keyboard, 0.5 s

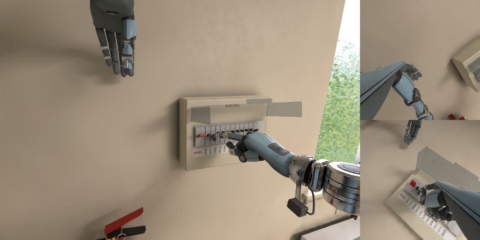R 159 220 458, -30 76 57, -43 -64 63, 0, tips 34 119 85, 33 171 124, 6 62 69, -9 58 63, -21 57 57. L -121 -26 403, 0 100 0, 29 0 -96, 108, tips 16 -23 126, 25 -155 127, 7 -155 127, -11 -156 122, -28 -156 103. Camera 1645, 0 23 97, 100 0 0

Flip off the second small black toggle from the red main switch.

R> d55 r16 s56 q4 index 1 11 -6 L> d2
